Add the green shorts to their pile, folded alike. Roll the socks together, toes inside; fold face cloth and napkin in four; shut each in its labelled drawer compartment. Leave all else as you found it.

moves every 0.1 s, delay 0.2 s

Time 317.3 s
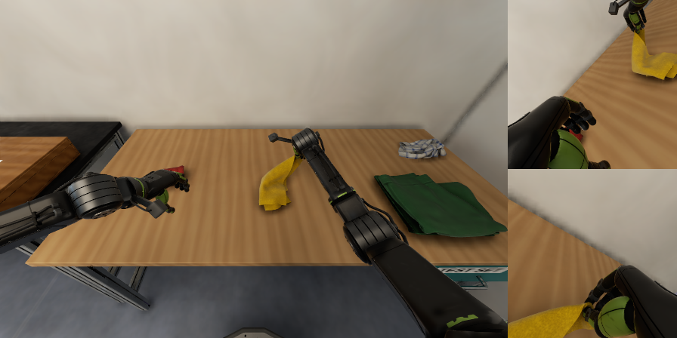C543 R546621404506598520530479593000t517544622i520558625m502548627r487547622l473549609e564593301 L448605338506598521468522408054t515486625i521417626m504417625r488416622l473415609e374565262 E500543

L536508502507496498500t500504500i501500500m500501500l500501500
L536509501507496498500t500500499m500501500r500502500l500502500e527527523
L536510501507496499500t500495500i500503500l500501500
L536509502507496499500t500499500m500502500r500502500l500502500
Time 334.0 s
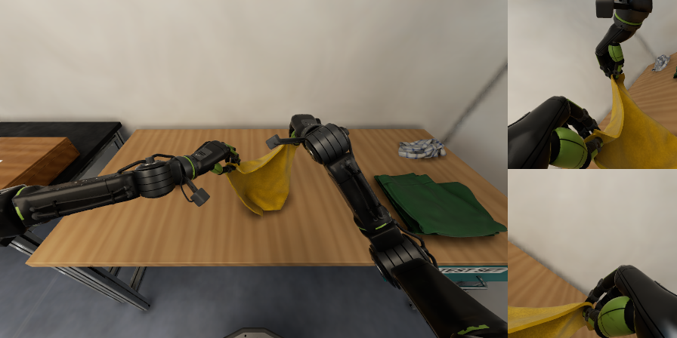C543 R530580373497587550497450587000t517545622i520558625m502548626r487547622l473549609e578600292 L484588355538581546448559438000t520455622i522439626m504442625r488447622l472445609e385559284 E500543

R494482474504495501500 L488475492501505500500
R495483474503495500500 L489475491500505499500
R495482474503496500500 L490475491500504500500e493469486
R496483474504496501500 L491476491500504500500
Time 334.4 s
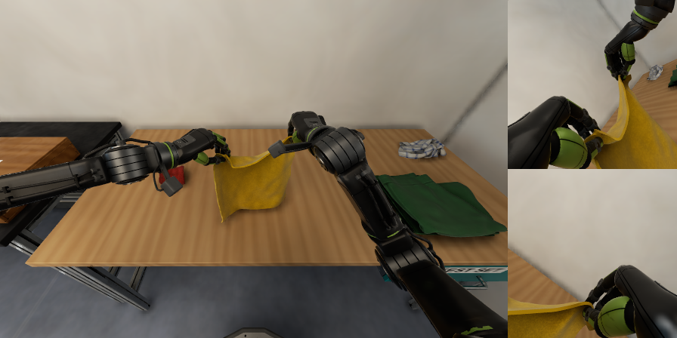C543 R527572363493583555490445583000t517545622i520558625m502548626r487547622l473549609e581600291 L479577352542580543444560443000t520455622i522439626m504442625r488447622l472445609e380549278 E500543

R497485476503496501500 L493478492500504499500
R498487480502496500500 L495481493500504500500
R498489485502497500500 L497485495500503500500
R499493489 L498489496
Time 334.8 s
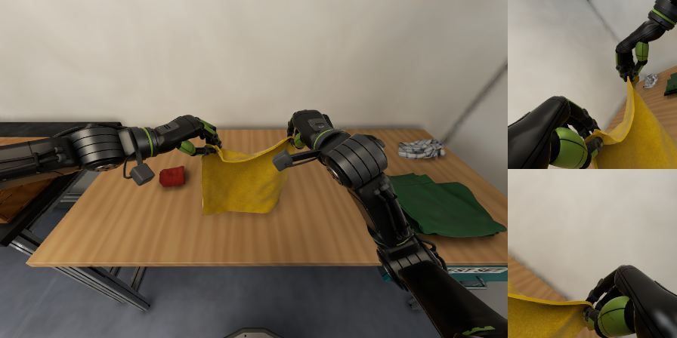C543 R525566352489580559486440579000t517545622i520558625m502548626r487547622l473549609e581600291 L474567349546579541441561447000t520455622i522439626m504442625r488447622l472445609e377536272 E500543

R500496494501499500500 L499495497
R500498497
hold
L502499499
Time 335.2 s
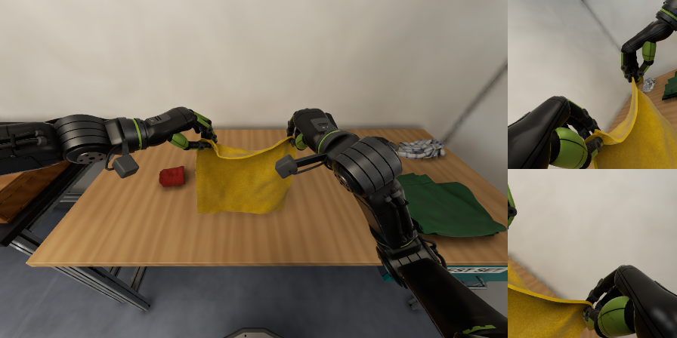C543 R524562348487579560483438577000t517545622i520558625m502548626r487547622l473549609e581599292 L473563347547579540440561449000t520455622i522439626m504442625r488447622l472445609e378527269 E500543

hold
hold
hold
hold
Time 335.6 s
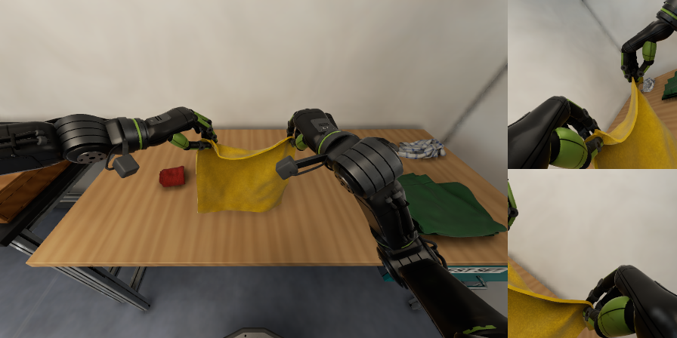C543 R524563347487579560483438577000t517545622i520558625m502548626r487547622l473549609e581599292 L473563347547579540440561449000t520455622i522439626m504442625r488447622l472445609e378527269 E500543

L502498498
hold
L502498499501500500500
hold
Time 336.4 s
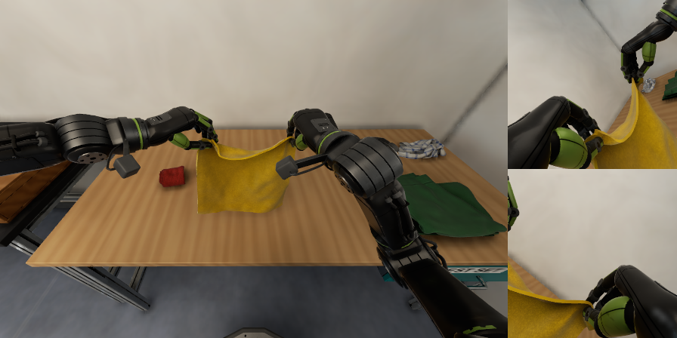C543 R524563347487579560483438577000t517545622i520558625m502548626r487547622l473549609e581599292 L473562347547579540440562449000t520455622i522439626m504442625r488447622l472445609e378529269 E500543

hold
hold
hold
hold
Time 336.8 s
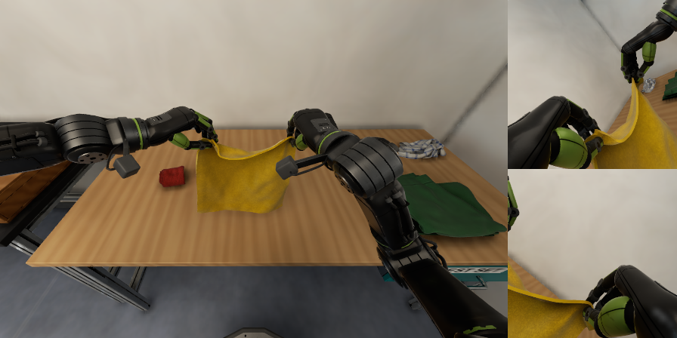C543 R524563347487579560483438577000t517545622i520558625m502548626r487547622l473549609e581599292 L473562347547579540440562449000t520455622i522439626m504442625r488447622l472445609e378529269 E500543

hold
hold
hold
hold
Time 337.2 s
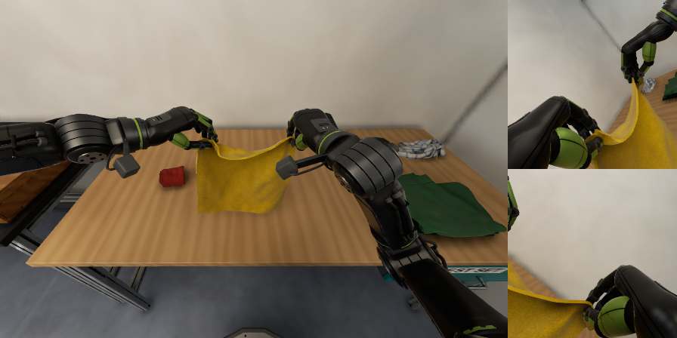C543 R524563347487579560483438577000t517545622i520558625m502548626r487547622l473549609e581599292 L473562347547579540440562449000t520455622i522439626m504442625r488447622l472445609e378529269 E500543

hold
hold
hold
hold
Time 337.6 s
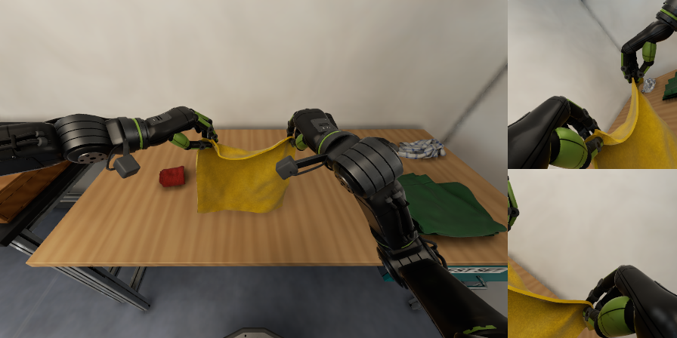C543 R524563347487579560483438577000t517545622i520558625m502548626r487547622l473549609e581599292 L473562347547579540440562449000t520455622i522439626m504442625r488447622l472445609e378529269 E500543

hold
R504503499 L502503498
R508508499500501500500 L502508499
R511513500500502500500 L502514500
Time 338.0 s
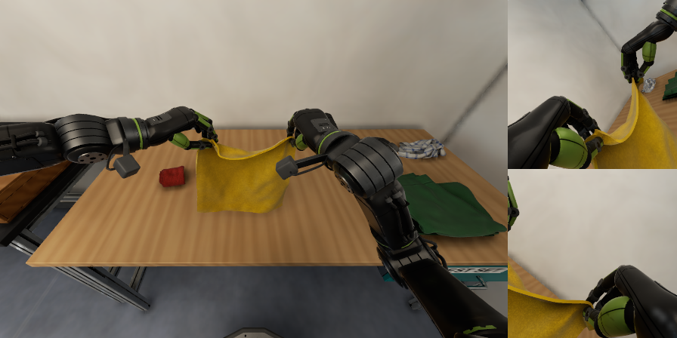C543 R524563347487579560483438577000t517545622i520558625m502548626r487547622l473549609e581599292 L473562347547579540440562449000t520455622i522439626m504442625r488447622l472445609e378529269 E500543

R512517501500502500500 L502517501
R510520502500502500500 L501520501
R506521503 L501520503
R503519508498501500500 L501518508499500502500
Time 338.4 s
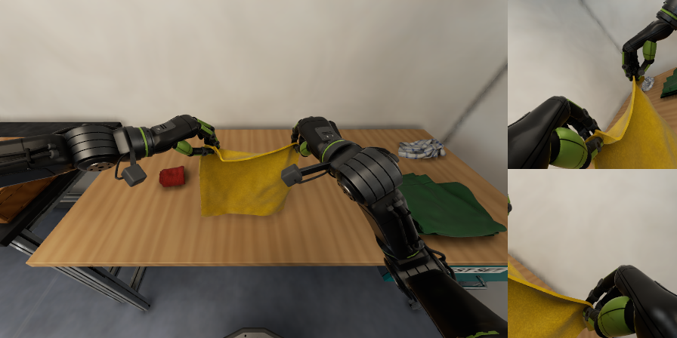C543 R528568348488579560485439578000t517545622i520558625m502548626r487547622l473549609e585603286 L474568348547579540440562449000t520455622i522439626m504442625r488447622l472445609e377536271 E500543

R502516514497501500500 L501516513498500503500
R501513518497500500500 L501513518498500503500
R501511519497500499500 L501511519498500502500
R501510519498500499500 L501510520498500502500
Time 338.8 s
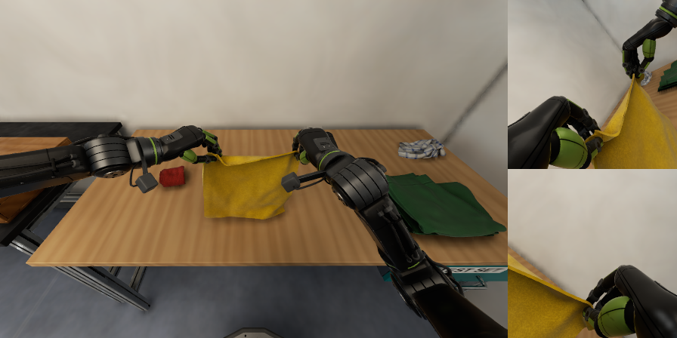C543 R529577352489580558486441579000t517545622i520558625m502548626r487547622l473549609e587607281 L474577352545580539439559448000t520455622i522439626m504442625r488447622l472445609e379540275 E500543

R500509519498500500500 L500510519
R500509520498500500500 L500509519499500502500
R501510520498500500500 L500509520499500502500
R501510519498500500500 L500509520499500502500
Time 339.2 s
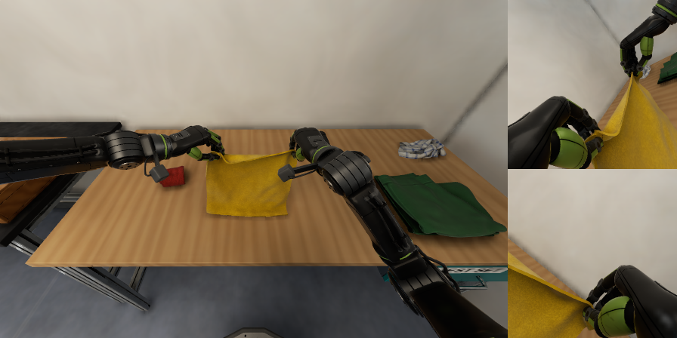C543 R529582361490583555485444582000t517545622i520558625m502548626r487547622l473549609e586606282 L474582360543583536437556447000t520455622i522439626m504442625r488447622l472445609e385534282 E500543

R501511519498500500500 L500511519498500503500
R500512518498500499500 L501511518498499503500
R501512518497500499500 L501512518498499503500
R501511518497500500500 L500513518498500503500e519501516
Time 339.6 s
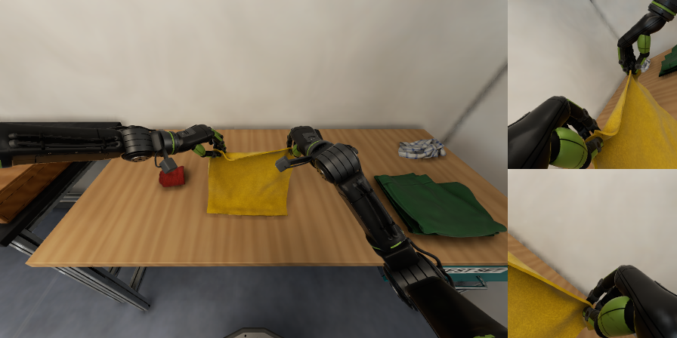C543 R529588370490585552485448584000t517545622i520558625m502548626r487547622l473549609e584605284 L474587370540585534435553445000t520455622i522439626m504442625r488447622l472445609e394527290 E500543

R500512518497500500500 L500512518499500502500
R500513518497500500500 L500513518499500502500
R500513518498500499500 L500513518498500503500e520506515
R501513517498500499500 L501513517498500503500t499478489e519509514
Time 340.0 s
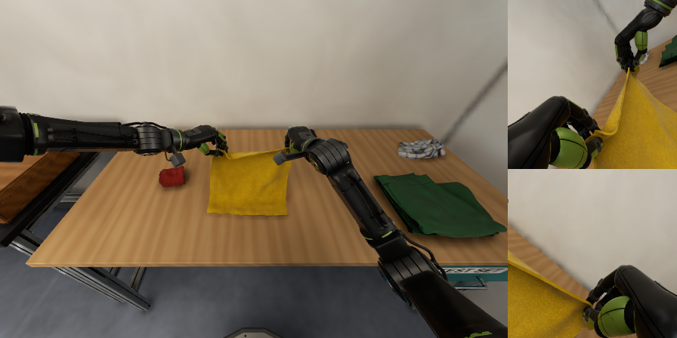C543 R529593377491587548485451586000t517545622i520558625m502548626r487547622l473549609e581604287 L474593377537587532433549444000t520455622i522439626m504442625r488447622l472445609e402527296 E500543

R501513517497500500500 L501513517498499502500e519511514
R500512517497500500500 L500513517498499503500e519511513
R500513517497500499500 L500514517498500503500e520513513
R500514517497500499500 L500515517498500503500e520516512
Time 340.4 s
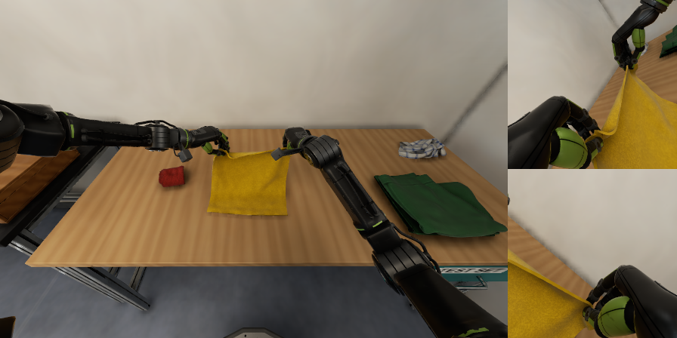C543 R529600387492590543484456588000t517545622i520558625m502548626r487547622l473549609e579602290 L474600386534590528432544442000t520455622i522439626m504442625r488447622l472445609e410530302 E500543

R500515516497500500500 L500515516499500503500e520518512
R501515515497500500500 L500514516499500503500e520520511
R500514515497500500500 L501514516498500502500e521524510
R500515515497500499500 L501515515498499502500e522525510
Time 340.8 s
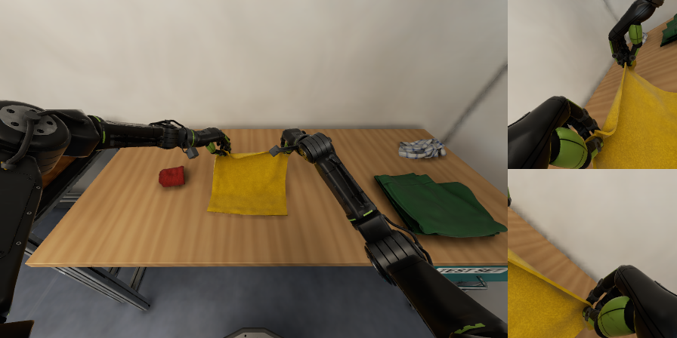C543 R529607395493592538484461591000t517545622i520558625m502548626r487547622l473549609e575599293 L474607394530592525430539441000t520455622i522439626m504442625r488447622l472445609e418536307 E500543

R500515515497500499500 L501515514498499503500e522528509
R500514513498500500500e493494506 L501513513499500503500e523529506
R501514510498500500500e492492508 L500514510499500503500e523531505
R500508507498500499500 L500508507499500502500e521526503
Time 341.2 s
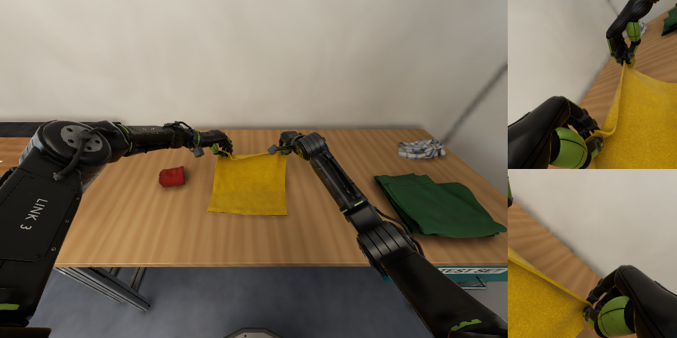C543 R529614401494594534483465592000t517545622i520558625m502548626r487547622l473549609e571596297 L474614401527594523429535439000t520455622i522439626m504442625r488447622l472445609e427546311 E500543

R500505504 L500506503e516522501
R500503501499500500500 L500503500500500501500
hold
hold
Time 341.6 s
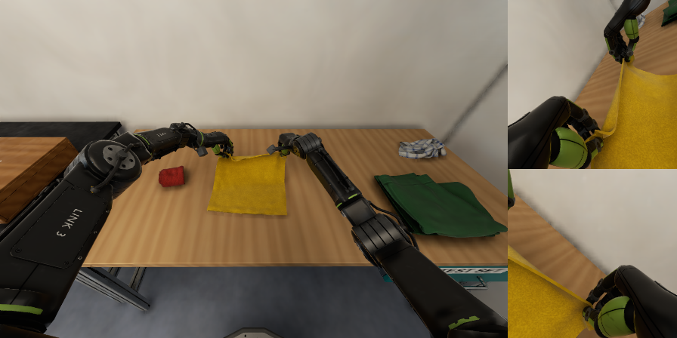C543 R529619405495595531483469593000t517545622i520558625m502548626r487547622l473549609e568594299 L474619405524595520427531439000t520456622i522439626m504443625r488447622l472445609e435556312 E500543

hold
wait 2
L499498497
L499498496
hold
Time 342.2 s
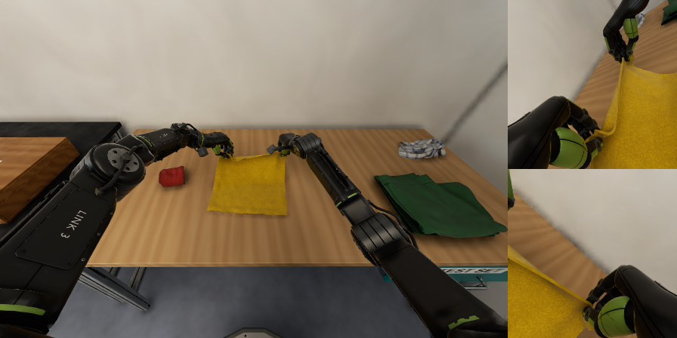C543 R529620406494595530483469594000t517545622i520558625m502548626r487547622l473549609e568593300 L474620406523595520427531439000t520456622i522439626m504443625r488447622l472445609e435557312 E500543

hold
hold
hold
R500496495501501500500 L499496494
R499493490502501500500 L498494491500502500500
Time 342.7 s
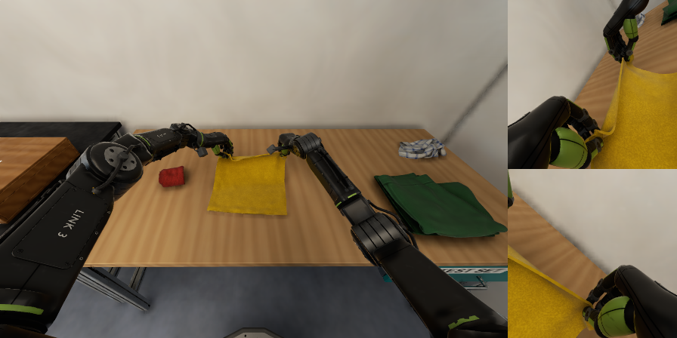C543 R529620406494595530483469594000t517545622i520558625m502548626r487547622l473549609e568593300 L473620405523595520427531439000t520456622i522439626m504443625r488447622l472445609e435556312 E500543

R498491485503502500500 L497491487500503500500e485491498
R497492481503502501500 L496490483500504500500e479489496
R496492479503502501500 L496490481500505500500e478491496
R497493478503502500500 L496493482500505500500e481495494
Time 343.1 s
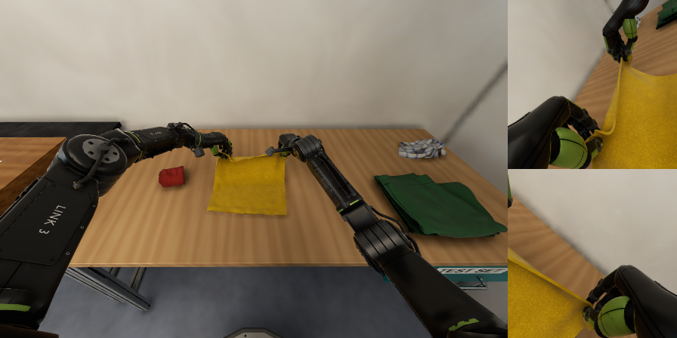C543 R528618402495594533485467593000t517545622i520558625m502548626r487547622l473549609e570596297 L473618403524595520426531440000t520456622i522439626m504443625r488447622l472445609e429552312 E500543

R497495478503502500500 L497495482500504500500m500508497e482496494
R497497478503502501500 L497496481499504500500e483497494
R497498478503502501500 L497497481499505500500i498519493e485499494
R497499478503502500500 L498498481500505500500r500501500l501501500
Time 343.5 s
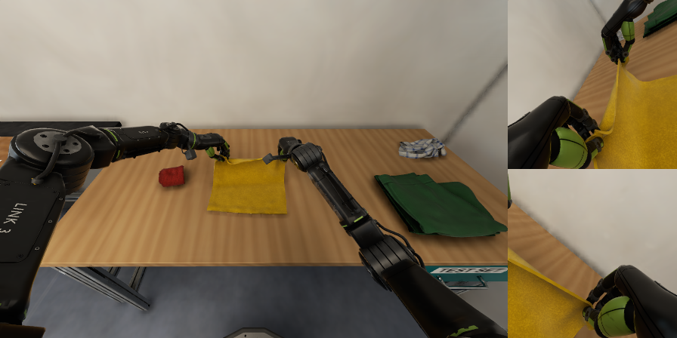C543 R527615393495593538488462592000t517545622i520558625m502548626r487547622l473549609e573602292 L471615395525595518422531446000t520456622i522439626m504443624r488447622l472445609e419547309 E500543

R497502478502502500500 L498501480499505501500
R497502478502502500500 L497501480499505501500t499477488m501507497
R497504479503502500500 L498504480499505501500i499519492
R497506479503502500500 L499505481499504501500
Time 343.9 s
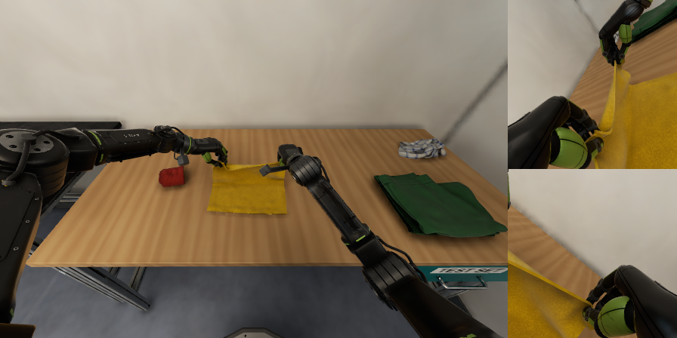C543 R525615383496591542492458590000t517545622i520558625m502548626r487547622l473549609e574608285 L470615386525596515417530452000t520456622i521440626m503444624r488448622l473446609e412545306 E500543

R497507479502501500500 L498506481499504501500
R498507479502501500500 L498506481499505501500
R498508480503502500500 L498507481499505501500
R498509480503502500500 L499508481499504501500
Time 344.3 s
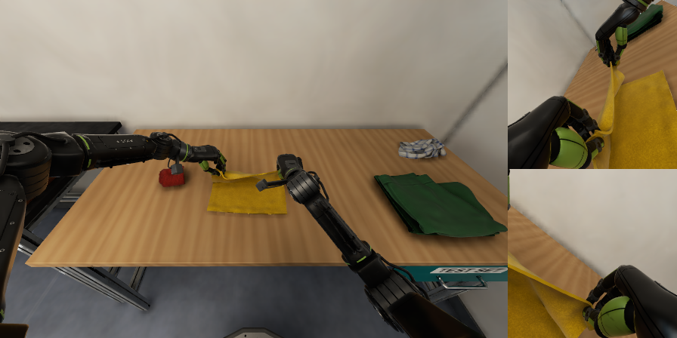C543 R524618374497589546494454589000t517545622i520558625m502548626r487547622l473549609e575614278 L469618378525596513414528457000t521456622i522440626m504444625r488448622l473446609e407545304 E500543

R497509480503502500500e502508483 L499508482499504502500
R498509480e502507483 L499508482500505502500
R499511481502501500500e501508482 L499509483500505501500
R499512482502501500500 L499511483499504501500
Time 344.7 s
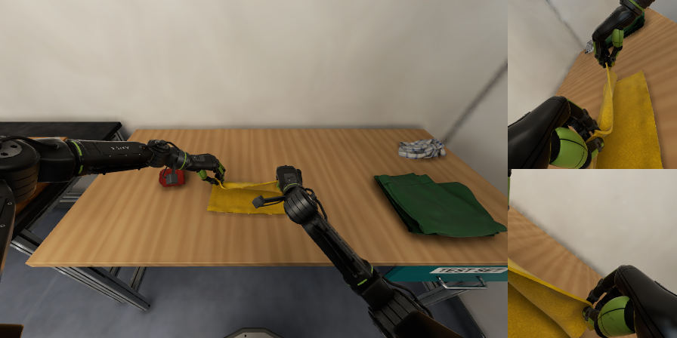C543 R523622367498587550496450587000t517545622i520558625m502548626r487547622l473549609e575619269 L468621371524597510411526462000t521456622i522440626m504444625r488448622l473446609e404545302 E500543

R498513483502501500500 L500511484499504502500
R498513483502501500500 L500511485499504502500
R499514484502501500500 L500512486499504501500
R499515485502501500500 L499512487500504501500
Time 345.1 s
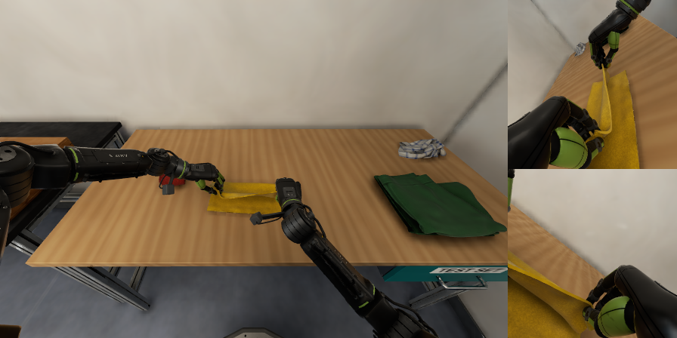C543 R522628358499585553498447585000t517545622i520558625m502548626r487547622l473549609e576622261 L467627364522597508408523469000t521456622i522440626m504444625r488448622l473446609e402546300 E500543

R499514487502501500500 L500511488500504501500
R500513489 L500510490500503501500
R500510492501500500500 L500508492499502501500
R500506494501500500500 L501505495
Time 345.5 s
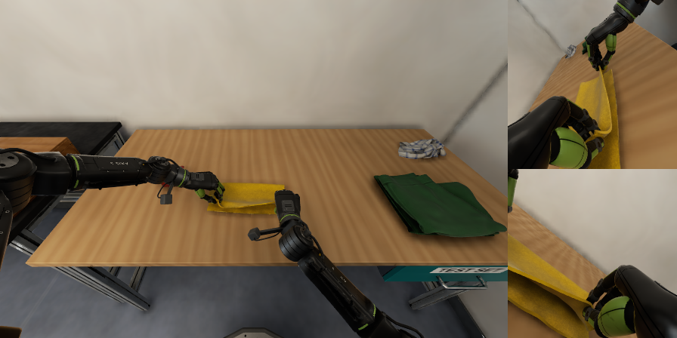C543 R522634353500584555499445584000t517545622i520558625m502548626r487547622l473549609e575625253 L467633358521598506406522474000t521456622i522440626m504444625r488448622l473446609e401549300 E500543

R501502497 L501502498500501501500
R501500499
hold
hold
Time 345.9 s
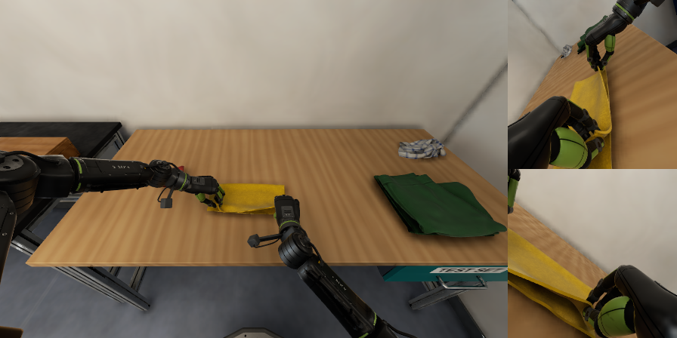C543 R521637351500583556499444583000t517545622i520558625m502548626r487547622l473549609e575626249 L467635357520598505405520476000t521456622i522440626m504444625r488448622l473446609e401550300 E500543

hold
hold
hold
L501499500
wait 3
L500499499t498479490i498517493m501506497
L499499499t496492497i498510497m501501499r500496500l499496500
L498499499t494506501i499501499m500496500r500492500l499492500
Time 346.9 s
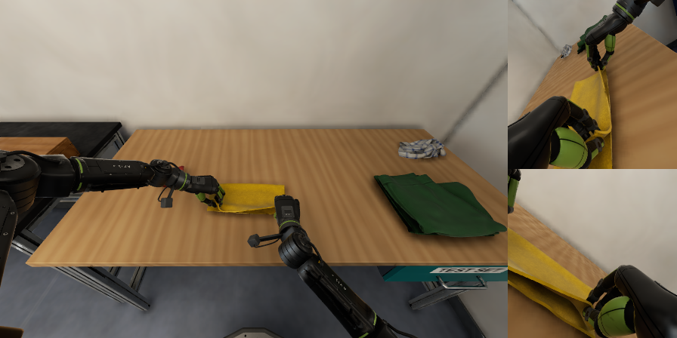C543 R521637351500583556499444583000t517545622i520558625m502548626r487547622l473549609e575626249 L467635357520598505405520476000t521456622i522440626m504444625r488448622l473446609e401550300 E500543

L498499498t494513502i499497500m500493501r500490500l499491500
L498500498t494516502i500495499m500492500r500492500l500493500
Lt496514501r500494500l501494500
Rt500516493i501487496m503494496r500502500l499502500 L499499499t499507500i500495500m500495500r500494500l501494500
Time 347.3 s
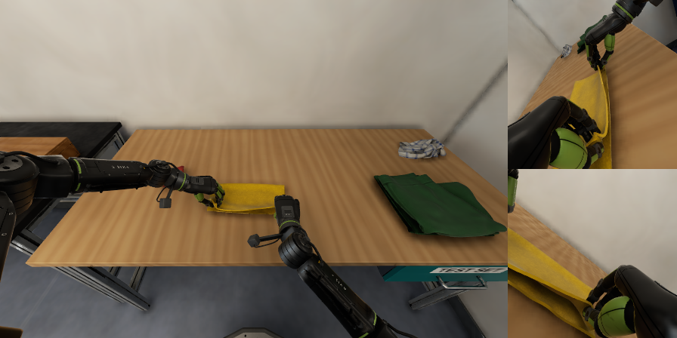C543 R521637351500583556499444583000t517545622i520558625m502548626r487547622l473549609e575626249 L466636357520598505405520476011t516465624i521439626m504439625r488439622l472438609e401550300 E500543

Rt499502499i501494499m502503499r500507500l498508501 L498499498t501504500i500495500m500495500r500494500l500493500
Rt497493502i501498500m501509500r500510500l499512501 L497499498t501502500i500496500r500495500l500494500
Rt496490502i500501500m500510499r500510500l500508500 L498499498t501504500i500495500m500495500r500494500l500494500
Rt496491502m500509499l500505499 L498499498r500496500
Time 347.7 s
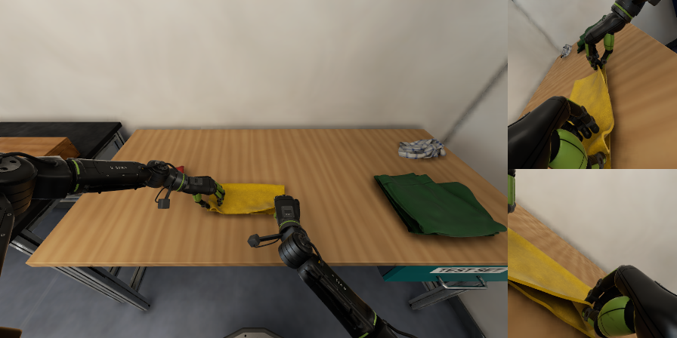C543 R521637351500583556499444583000t518543623i521558626m504550626r487551622l472554610e575626249 L465636357520598505405520476028t515475624i521432625m504432625r488432622l472430609e400550299 E500543

Rt498493501i500503500r500504500l501503499 L498499498t500505500i500495500m500495500r500495500l500495500
Rt500497500m500502500 L498499499t500504500
Rt501498499i500502500m500501500r500503500l501503500 L498499499t500506500i500495500m500495500r500495500l500495500
Rl500502500 L498499498t500504500
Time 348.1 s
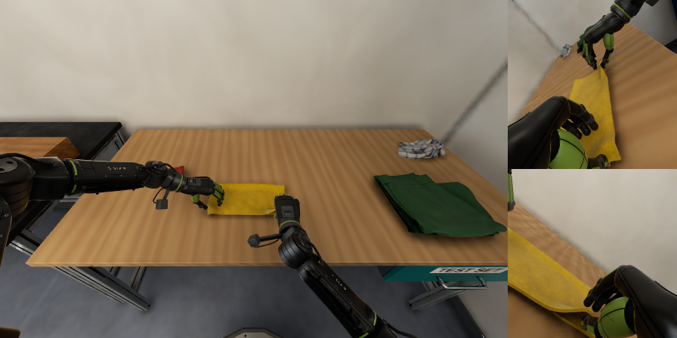C543 R522637351500583556499444583012t514533625i521560625m504561625r487560622l472561609e575626249 L464636356520598505405520476038t515479624i521427625m504427625r488426622l472424609e399550299 E500543

Rt500497500i500503500m500503500r500503500l500504500 L498499498t500505500i500495500m500495500r500495500l500495500
R500498498 L498498498
R500498496t500496500i500505500m500505500r500504500l500504500 L498497498t500504500i500496500m500496500r500496500l500496500
R501498493t500497500 L498496498
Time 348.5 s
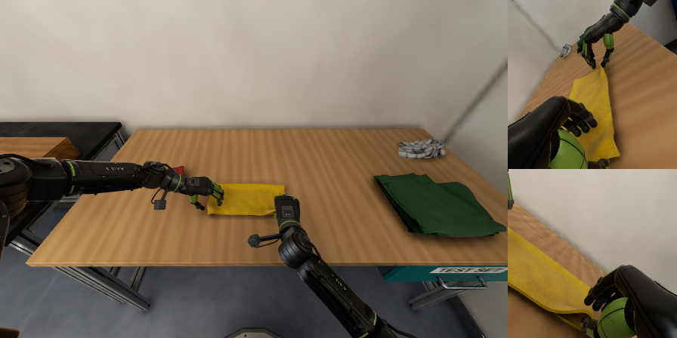C543 R522637351500583556499444583016t515531624i521562625m504562625r487563622l473565609e575626249 L462636356520598505405520476048t515485624i521422625m504421625r488421622l472418609e399550298 E500543

R501498491t500495500i500505500m500505500r500505500l500505500 L497494499t500504500i500496500m500496500r500496500l500497500
R501499490 L497494499l500498500
R501498490t500495500i500504500m500504500r500505500l500505500 L497493498t500503500l500498500
R503495490e505499496 L497489498e493499494
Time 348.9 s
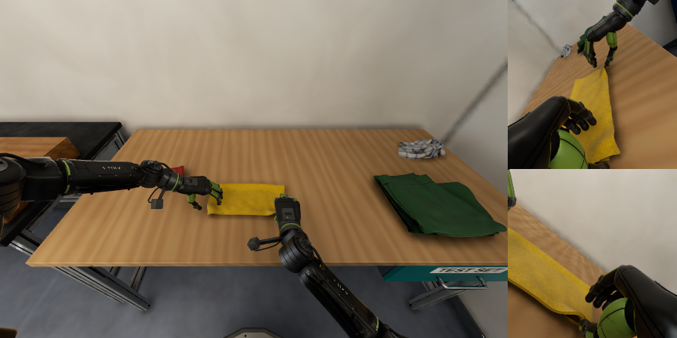C543 R521636348500583556499444583026t515527624i521567625m504568625r487568622l473570609e575626248 L461634356520598505405520476057t515489624i521417625m504417625r488417622l472414609e398550298 E500543

R504492490t500496500i500504500m500503500r500504500l500503500e507498497 L496483498e491498493
R506490490e507499496 L496480498
R506488489t500497500i500503500m500504500r500503500l500503500e507499496 L497478498
R507488489i500502500 L497478498
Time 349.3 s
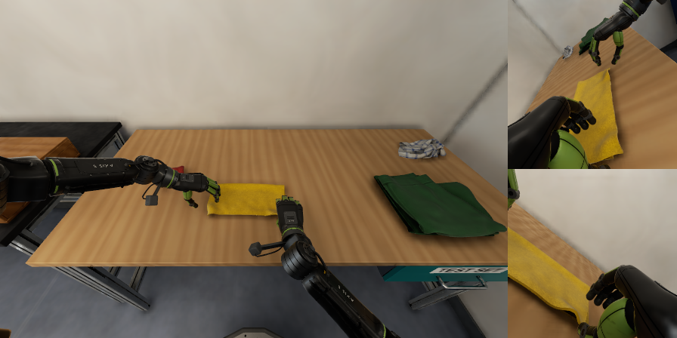C543 R523634344500583556499444583034t515522624i521572625m504571625r487572622l473574609e577626245 L459629355520598505405520476060t515491624i521416625m504416625r487416622l472413609e395548295 E500543

R507489490 L497479499e493494493
R504493494 L498487498e494499494
Le498501498
hold
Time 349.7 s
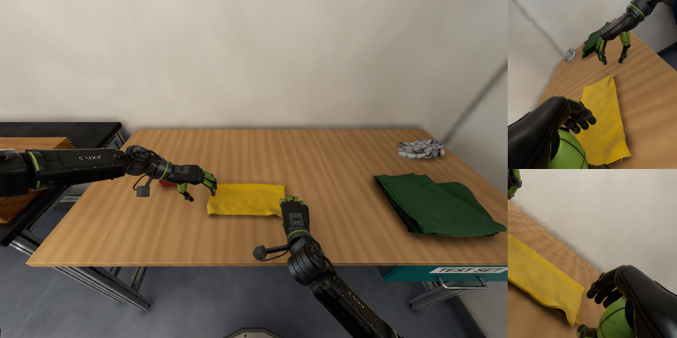C543 R525630340500583556499444583039t514520624i521574625m504575625r487575622l473576609e581625243 L457621355520598505405520476060t515491624i521416625m504416625r487415622l472413609e392544293 E500543

hold
R501499499
hold
B501499497
B502497489
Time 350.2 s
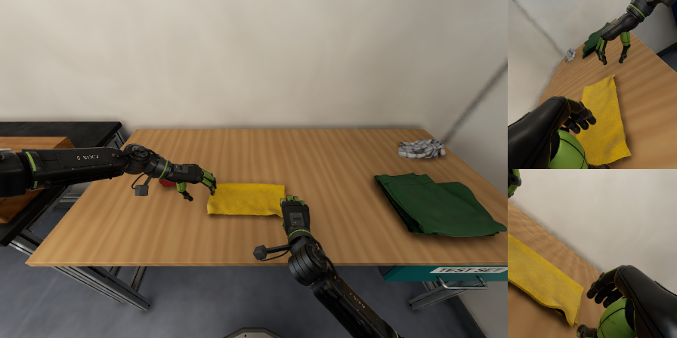C543 R525629340500583556499444583039t514520624i521574625m504575625r487575622l473576609e581625243 L457620355520598505405520476060t515491624i521416625m504416625r487415622l472413609e391544292 E500543

B505494478
B508490466
L503499501500500500500 B510487455
B511484446
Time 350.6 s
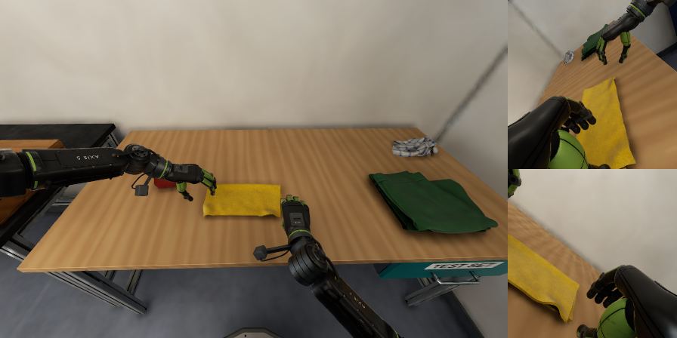C543 R526629340500583556499444583039t514520624i521574625m504575625r487575622l473576609e582625244 L458620355520598505405521476060t515491624i521416625m504416625r487415622l472413609e392544293 E500543

B513482438
B514480431
B515478427
B515477425
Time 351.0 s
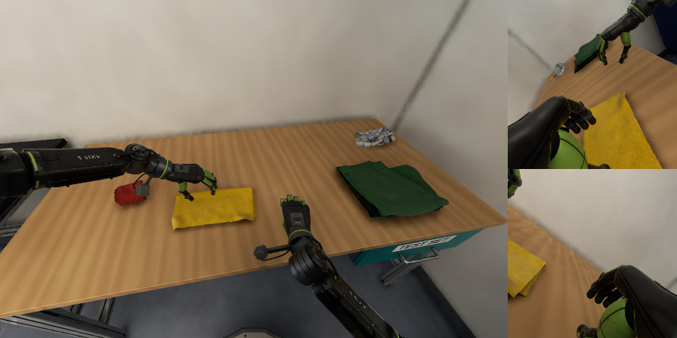C543 R526629340500583556499444583039t514520624i521574625m504575625r487575622l473576609e581625243 L458620355520598505405521476060t515491624i521416625m504416625r487415622l472413609e392544292 E500543

B515478424
B515478425
B515479428
B514480433
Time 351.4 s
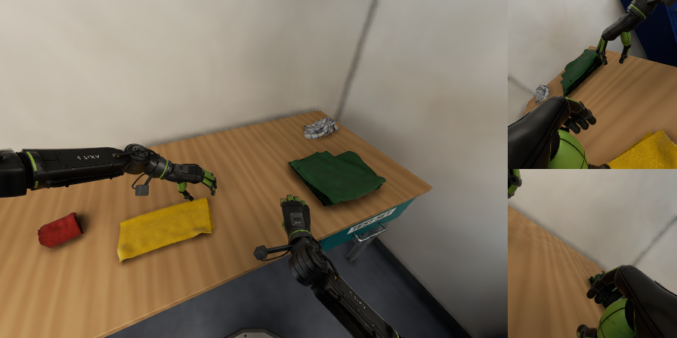C543 R525630340500583555499445583039t514520624i521574625m504575625r487575622l473576609e583625241 L458620355520598505405521476060t515491624i521416625m504416625r487415622l472413609e395544296 E500543

B512482439
B511485448
B509488458
B507491468
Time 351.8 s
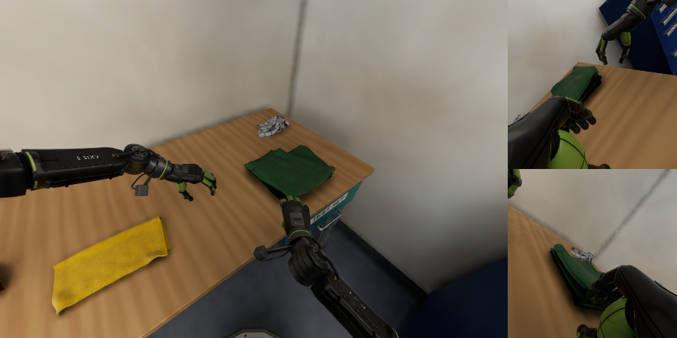C543 R525630339500583555499445583039t514520624i521574625m504575625r487575622l473576609e581625242 L457620355520598505405520476060t515491624i521416625m504416625r487415622l472413609e391544291 E500543

B504494480
B502498491
hold
hold
